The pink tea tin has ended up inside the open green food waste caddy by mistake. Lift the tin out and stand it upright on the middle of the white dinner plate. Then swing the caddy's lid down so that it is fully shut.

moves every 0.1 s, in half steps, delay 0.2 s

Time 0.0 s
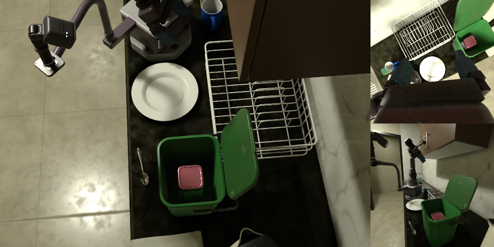C565 R492744434563574478473495404094e471707519

hold
R501508488502506500500
R503522470504514502500
R504538450506524502500
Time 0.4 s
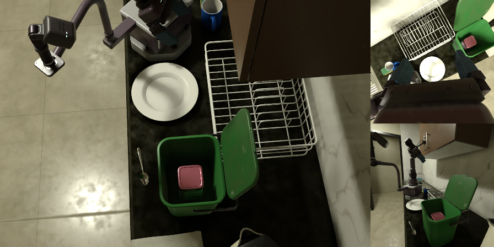C565 R492744434563574478472495404094e471707519

R505550432508532502500
R507560420510538500500
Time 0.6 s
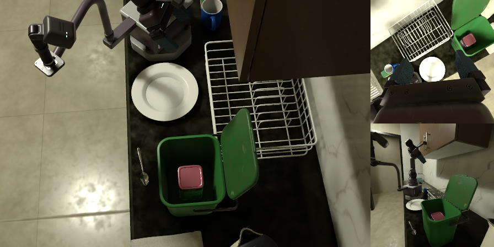C565 R492747429561575476466497406094e471707517

R506562414510540500500
R508562414508540500500
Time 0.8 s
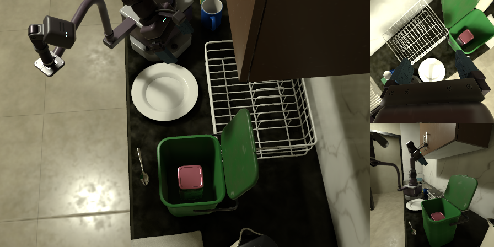C565 R493753422557576471455500411094e471707512

R508562414508540500500
R508562414508540500500
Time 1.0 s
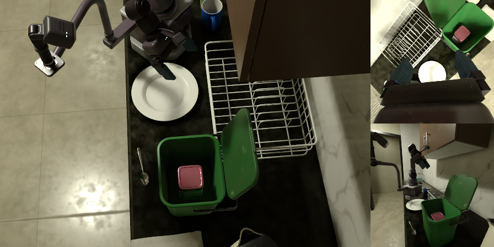C565 R493758415554577467445503417094e472708505

R508560414508540500500
R508560414510540502500
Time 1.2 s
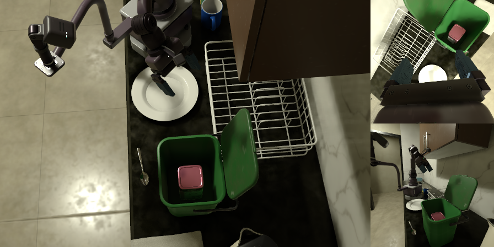C565 R494766403548579461431506428094e473709497

R508560414510540502500
R510562415508538504500
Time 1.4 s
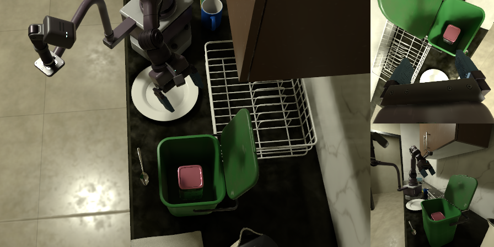C565 R495773394542580457421508439094e474711489

R511564417508538506500
R509568422506538506500
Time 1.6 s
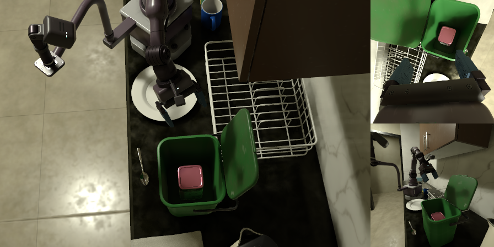C565 R496779385535582455413510451094e477715481

R507572426504536508500
R507574432502534510500
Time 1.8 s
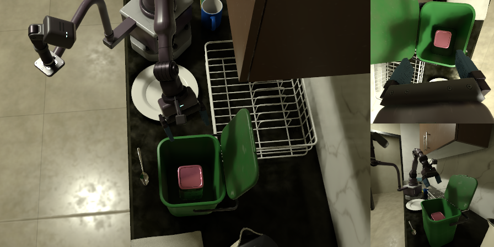C565 R497785379529584454409510460094e481720472

R507576438501530512500
R504564452498524510500
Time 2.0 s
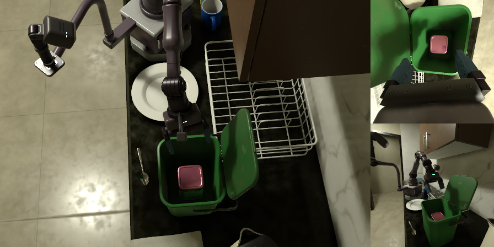C565 R498792371520586452404508473094e486727465

R503548466498518508500e541554472
R501526480e531536487
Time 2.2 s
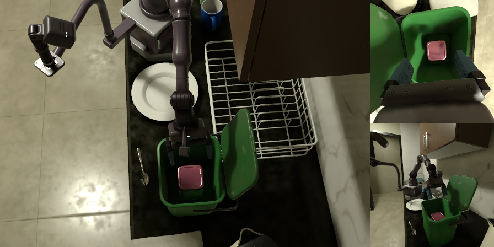C565 R499800364511587451401504484094e492735459

R502512492e516516495
R500502498e502502500
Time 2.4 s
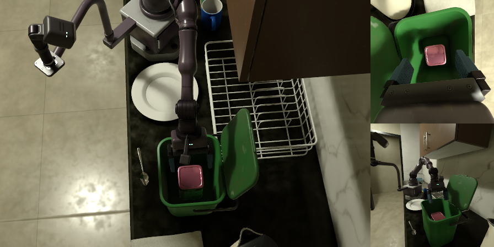C565 R499807360504587450400500492094e496741456

Re500498500
R500498500500502500500
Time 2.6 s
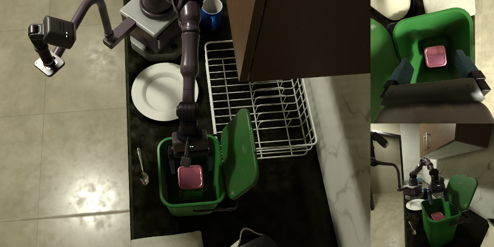C565 R499807359504587450400500492094e497743455

hold
hold
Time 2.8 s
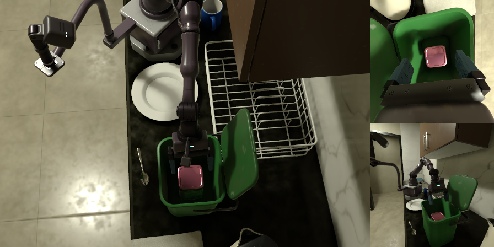C565 R499807359504587450400500492094e497743455

R500514498
R500536496
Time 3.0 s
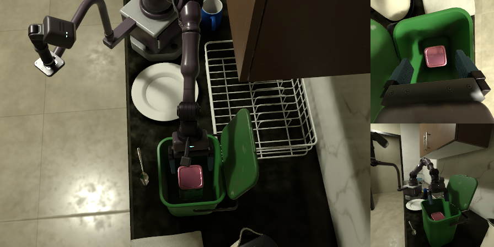C565 R499807359504587450400500493094e498743455

R500562492e511536484
R500580490500502500500e511548478
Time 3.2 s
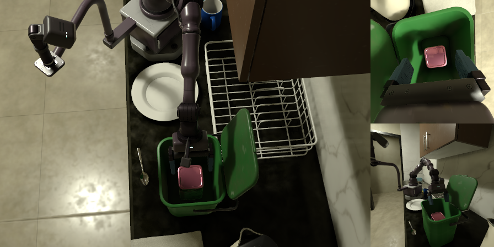C565 R499809359504587450400500493094e498743455

R501584488
R500576490
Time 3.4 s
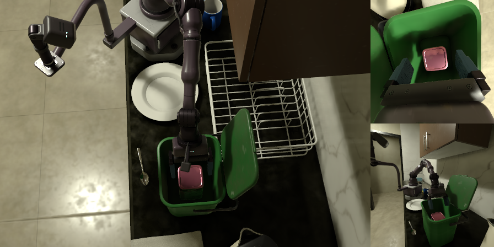C565 R499817358504587450400500493094e499747453

R502564492
R502552494
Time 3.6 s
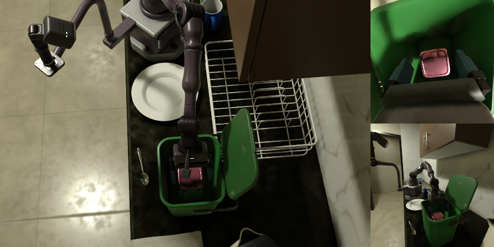C565 R499826357503587450400500494094e499752450

R500542494
R500536496
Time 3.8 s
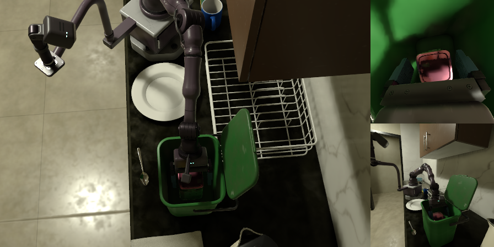C565 R499832356503587450400500494094e499757448

R500526498
R500512498
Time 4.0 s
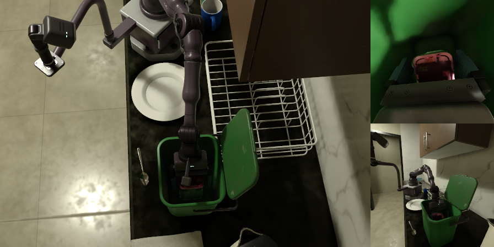C565 R499836355503587450400500494094e499760447

hold
hold
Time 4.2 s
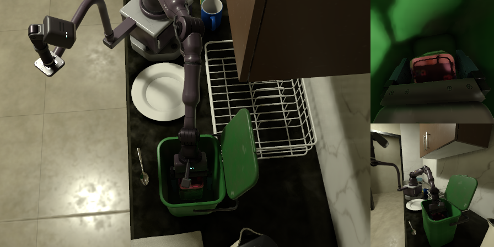C565 R499839355503587450400500494094e499762446

R500500500500500500460
R500500500500500500460
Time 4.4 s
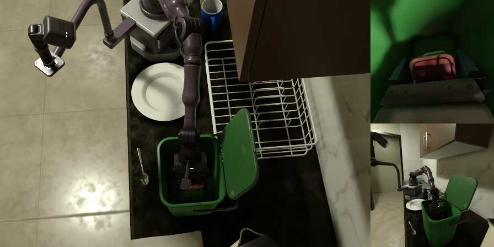C565 R499839355503587450400500494094e499763446

R500500500500500500460
R500500500500500500490
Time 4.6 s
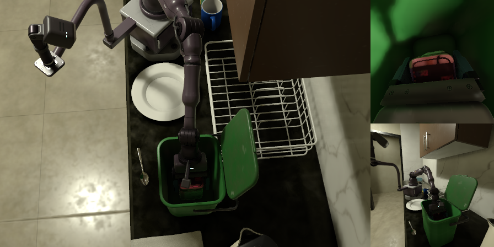C565 R499839355503587450400500494083e499763446

R502500500500500500490
R502500500500500500490
hold
R500500500
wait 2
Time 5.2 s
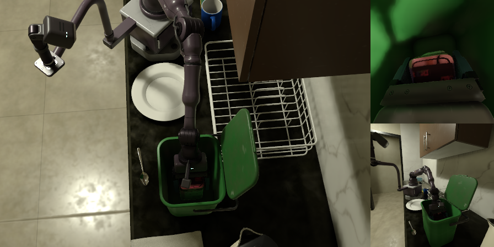C565 R499839355503587450400500494082e499763446

hold
R500482502
R500460502
R500432502
R498414504500498500500
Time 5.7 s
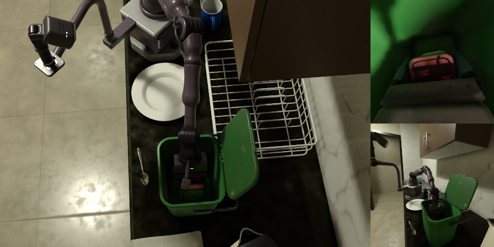C565 R499839355503587450400500494082e499762447

R494400508500494500500
R493394512502486502500
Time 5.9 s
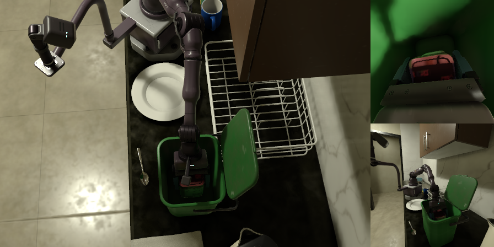C565 R499832355504587450400500494082e499758448

R493392518502480502500
R489392524500474500500
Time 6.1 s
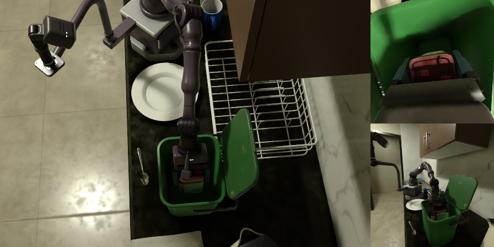C565 R499821356504587450400500492082e498752450

R487396531500470498500
R484402537502468500500
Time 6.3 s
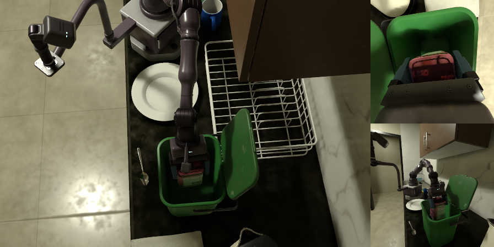C565 R498812357506587451401500486082e496745454

R480418549502464502500
R477438561500462502500
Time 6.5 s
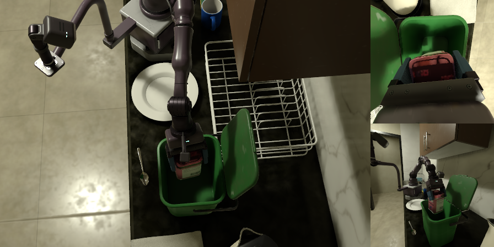C565 R497798361513587452403500474082e493737457

R473460573502462500500
R471478581502462500500
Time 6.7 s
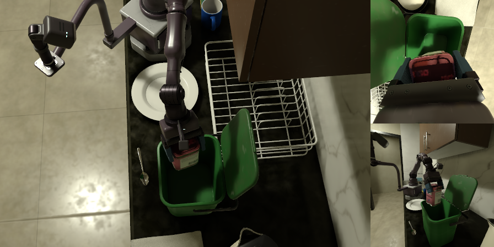C565 R495789366519587455408500461082e489731462

R468492585502462500500
R468502589502464500500
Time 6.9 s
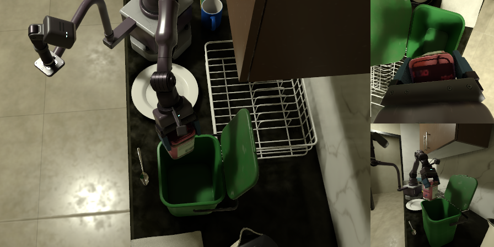C565 R492784374525587458414500449082e485725467

R470512595502464500500
R474522599500464498500
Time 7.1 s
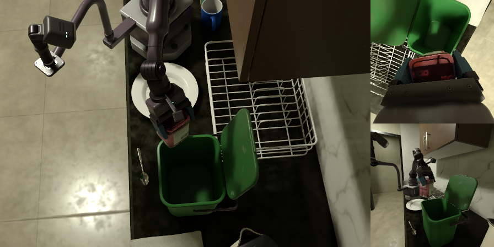C565 R489783383530587462422500437082e481720473

R478538599500466498500
R484552597500470500500
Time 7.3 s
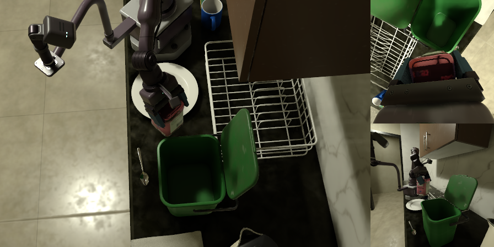C565 R485784393535587466431500428082e477716479

R492566590500476500500
R499574582502480500500
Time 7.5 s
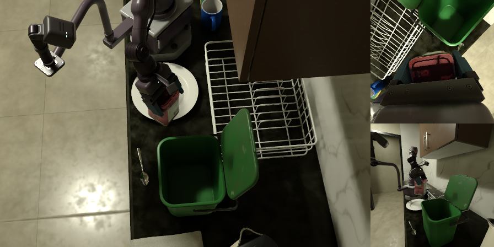C565 R483788403540587470441500419082e475713485

R503578578502482500500
R505580576502484500500
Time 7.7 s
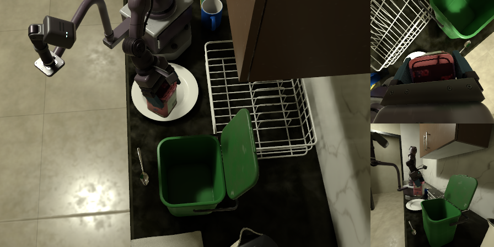C565 R482794413543587474449499414082e473712488

R505582574500486500500
R503580572500486500500
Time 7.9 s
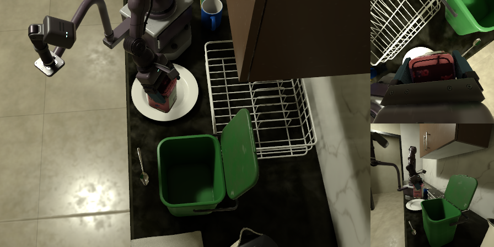C565 R482803421544587477455500411082e473711488

R503572568500486500500
R505564560502488502500
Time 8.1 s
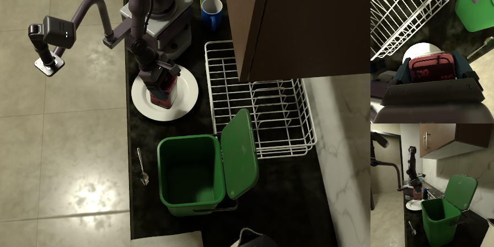C565 R483812429546586479459500409082e472712487

R504548546502490502500
R501532532500492500500
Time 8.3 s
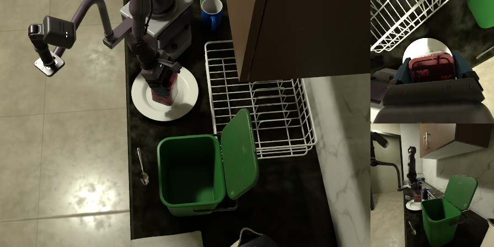C565 R483820437547586481464500407082e471713483

R499516516
hold
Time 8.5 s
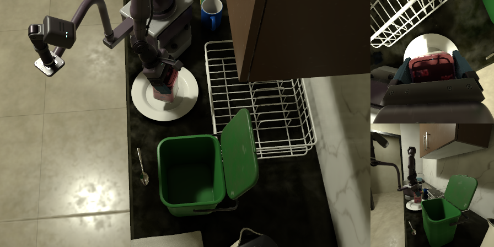C565 R484825442547587484467500406082e470715480

hold
hold
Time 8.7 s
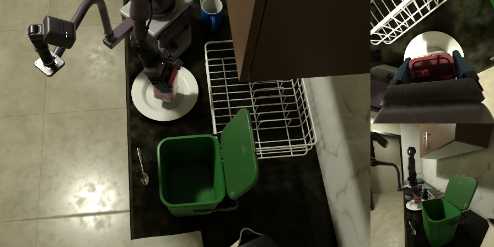C565 R484828444548587484469500405082e469716479

R496516510
R493532518e497518470
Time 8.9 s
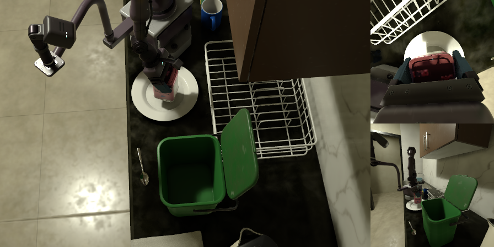C565 R484828444547587484469500405082e469716479

R493540520e502524460
R495538514e506526460
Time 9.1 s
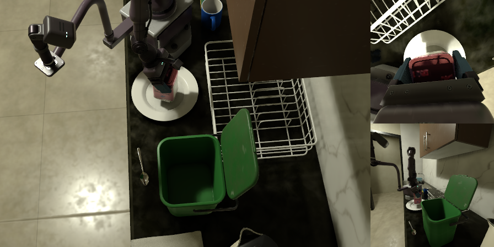C565 R483830445548587484469500405082e469716478

R496530508
R498522504
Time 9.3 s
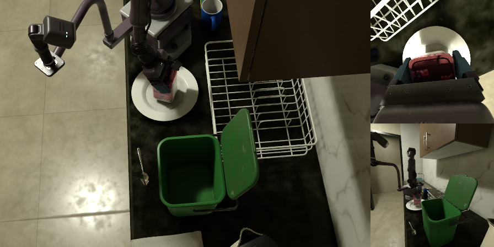C565 R483834447548586484469500405082e469719473

hold
R500504500
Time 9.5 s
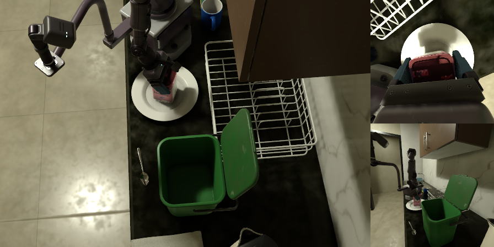C565 R482837448548587484469500405082e469722470

R500500500
hold
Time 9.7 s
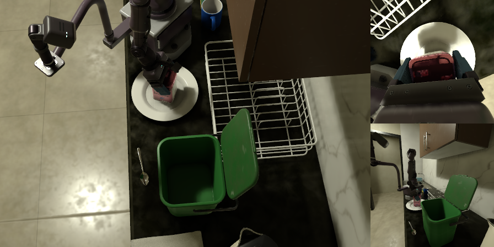C565 R482838448548587485469500405082e469723468

hold
R500502500
R500504500
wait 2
R500498500
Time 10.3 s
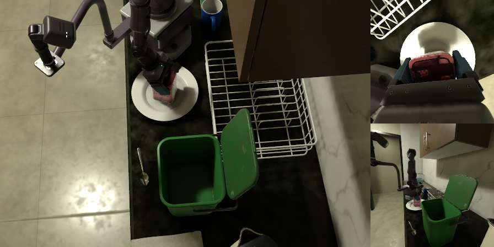C565 R482838448548586484469500405082e469723468

hold
hold
R500500500
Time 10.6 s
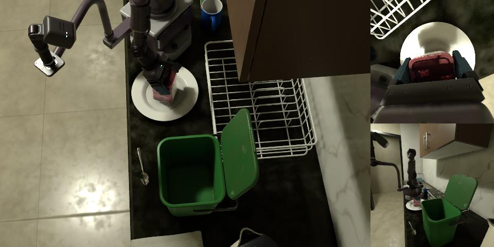C565 R482838448548587484469500405082e469723468

R500500500500500500513
hold
hold
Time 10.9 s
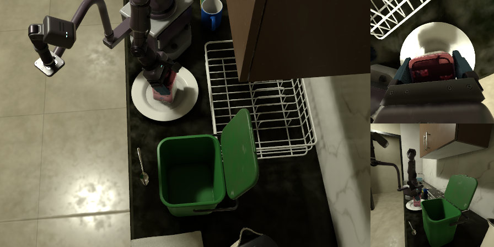C565 R482838448548587484469500405082e469723468

R506486498
R512468495
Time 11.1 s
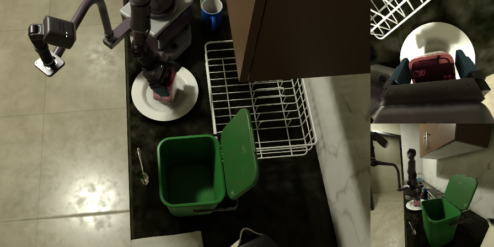C565 R482838448548587484469500405094e469723468

R522442491
R531420487498498500500
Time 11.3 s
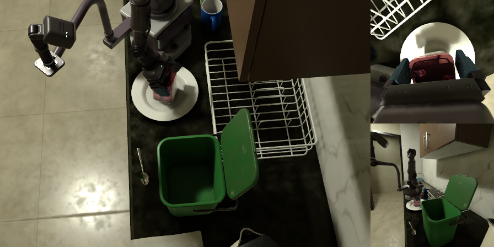C565 R483837448548587484469500405094e469722469

R541412474492488502500
R546414458484478505500
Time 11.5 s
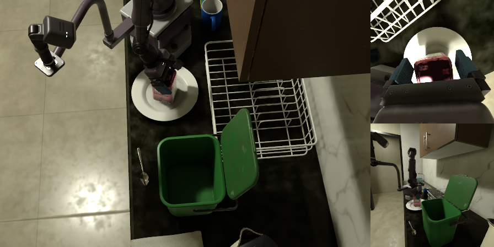C565 R484834447547587484469500405094e471718475

R550420444476468505500
R553426438472462505500
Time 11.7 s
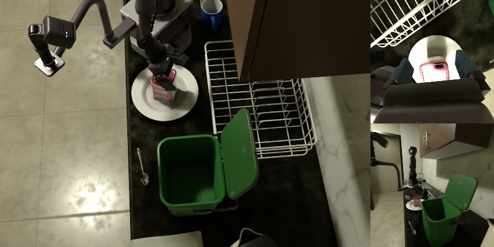C565 R489822445547587484472497404094e473713485

R557432434468458509500
R557434434464454512497
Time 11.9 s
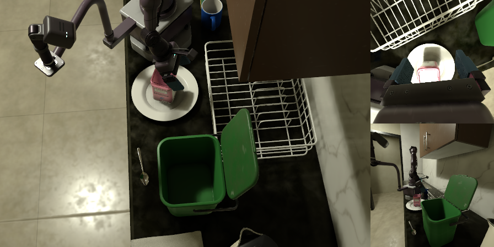C565 R493815440547586482480491402094e475710492

R555436434463450514500
R555442438463448516497
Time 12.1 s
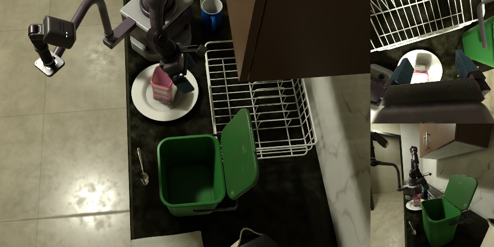C565 R500806432547586480499477403094e476710494

R554448440463446518500
R552452444461446518497
